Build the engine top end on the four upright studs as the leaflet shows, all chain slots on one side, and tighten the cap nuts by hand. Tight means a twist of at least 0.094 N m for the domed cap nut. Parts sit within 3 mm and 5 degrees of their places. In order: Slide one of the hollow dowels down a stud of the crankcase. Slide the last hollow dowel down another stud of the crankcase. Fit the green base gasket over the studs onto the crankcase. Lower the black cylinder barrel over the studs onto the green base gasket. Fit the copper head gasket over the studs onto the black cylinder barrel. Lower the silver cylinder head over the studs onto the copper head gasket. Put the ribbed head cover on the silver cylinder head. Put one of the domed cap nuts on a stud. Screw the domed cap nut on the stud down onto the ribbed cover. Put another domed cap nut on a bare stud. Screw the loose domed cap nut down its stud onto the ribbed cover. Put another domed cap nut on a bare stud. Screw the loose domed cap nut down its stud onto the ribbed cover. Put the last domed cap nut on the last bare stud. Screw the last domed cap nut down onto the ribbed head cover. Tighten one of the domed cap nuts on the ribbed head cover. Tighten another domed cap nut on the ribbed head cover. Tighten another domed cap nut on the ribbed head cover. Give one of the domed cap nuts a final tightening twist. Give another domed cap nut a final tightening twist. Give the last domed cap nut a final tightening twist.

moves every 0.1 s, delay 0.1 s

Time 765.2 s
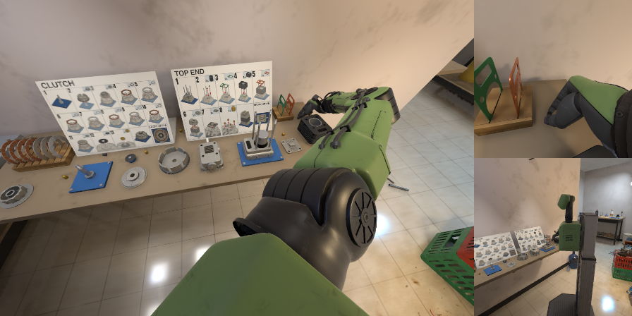C554 R583638421457589513530500596003t517531625i516554626m507543574r490540566e579561330 E451554

Rt500519494i503484493
Rt500518494i503486494m500500497r500500497
Rt500518494i502485494m500500497r500500497
Rm500500497
Rm500500497r500500497
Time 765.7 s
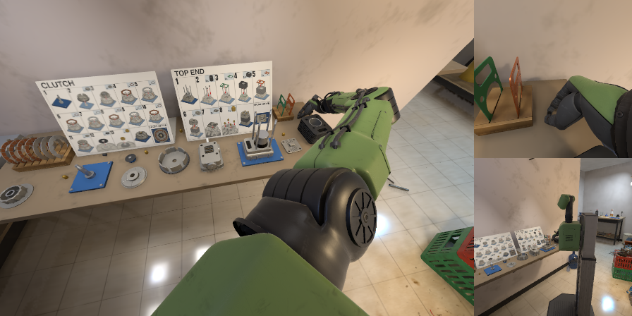C554 R582638421457589513529500596000t517533624i517554626m507544569r490540562e579561330 E451554

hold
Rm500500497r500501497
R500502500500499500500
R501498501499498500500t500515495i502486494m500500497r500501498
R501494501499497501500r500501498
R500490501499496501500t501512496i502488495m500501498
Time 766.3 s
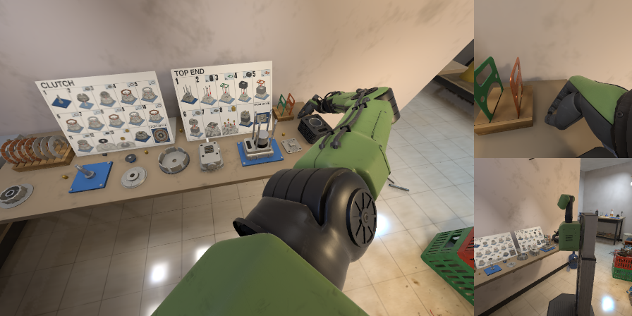C554 R582637420456589512528501596000t516533624i516554626m507544565r490541557e579561330 E451554

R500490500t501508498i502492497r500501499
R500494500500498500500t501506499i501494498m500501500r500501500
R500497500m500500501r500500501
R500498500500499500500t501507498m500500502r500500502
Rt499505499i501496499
